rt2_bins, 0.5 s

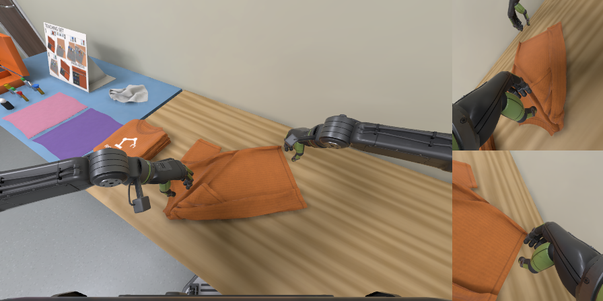R 501 -234 94, -2 -1 -100, 98 18 -2, 32, tips 15 23 124, 21 70 126, 4 71 125, -13 71 122, -28 73 109. L 358 142 95, 1 -2 -100, -61 80 -2, 32, tips 15 -23 124, 21 -70 126, 4 -70 125, -12 -71 122, -28 -72 109. Base. Head 0 50. Camera 99 0 590, 64 0 -77, 0 -100 0

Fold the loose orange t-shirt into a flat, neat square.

0 148 128 129 127 131 128 168 128 128 128 128 128 128 128 128 128 128 128 128 128 128 128 139 108 129 131 129 141 170 128 128 128 128 128 128 128 128 128 128 128 128 128 128 128 128 128 128 128 128
